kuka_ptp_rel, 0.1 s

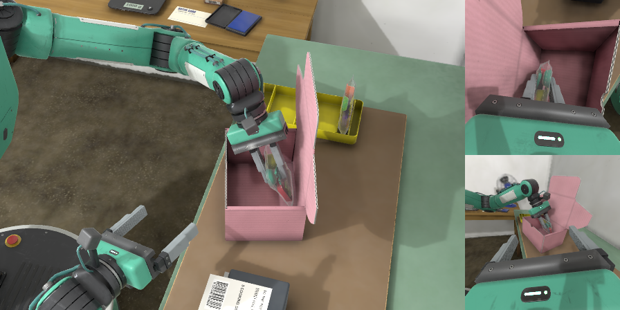R joints 24 29 -5 125 -95 61 -43, 547 -136 215, 43 90 -7, 86 -39 32, 110. L joints 64 29 -51 96 58 -83 -32, 707 101 105, 45 -33 -83, -89 -17 -42, 25. Torso joints 492. Base. Camera 765 -696 1022, -12 67 -74, 98 19 1

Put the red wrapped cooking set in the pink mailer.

L: PTP_REL {A1 -0.17, A2 0.04, A3 -0.05, A4 -0.02, A5 -0.10, A6 0.18, A7 -0.05}
L: GRIP(50.4)
